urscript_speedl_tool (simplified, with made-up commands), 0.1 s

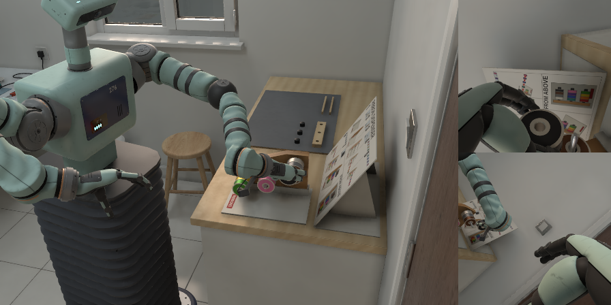R -235 535 733, 48 87 16, 82 -50 27, 81, tips 13 -10 103, 18 89 104, 3 90 105. L 137 695 1034, 24 64 73, -96 6 26, 49, tips 13 -9 105, 18 -71 106, 3 -71 105. Base. Camera 875, -2 51 86, 100 5 0

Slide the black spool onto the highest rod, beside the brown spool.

right: speedl(in_tool([0.000, 0.000, 0.000, 0.00, 0.00, 0.00]), a=5)
right: rq_move(0)
right: set_thumb([0.000, 0.000, 0.000])
right: set_index([0.000, 0.000, 0.000])
right: set_middle([0.000, 0.000, 0.000])
left: speedl(in_tool([0.107, -0.006, 0.102, 0.04, -0.04, -0.05]), a=5)
left: rq_move(146)
left: set_thumb([0.000, 0.000, 0.000])
left: set_index([0.000, 0.000, 0.000])
left: set_middle([0.000, 0.000, 0.000])
set_base([0.000, 0.000, 0.00])
